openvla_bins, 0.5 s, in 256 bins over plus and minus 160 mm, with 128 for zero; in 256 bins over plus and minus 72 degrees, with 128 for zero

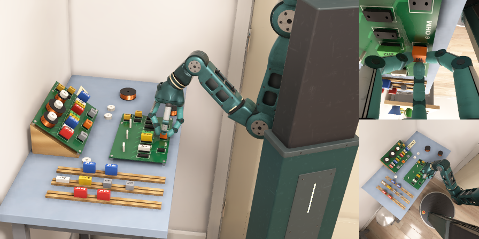R -49 40 1673, -18 97 16, 85 23 -47, 11, tips 0 -18 151, 16 9 151, -3 2 144. Base. Camera 949, 7 -85 -52

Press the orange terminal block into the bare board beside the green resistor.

128 119 123 128 128 128 10 128 117 137 140 136 143 120 133 138 128 128 128
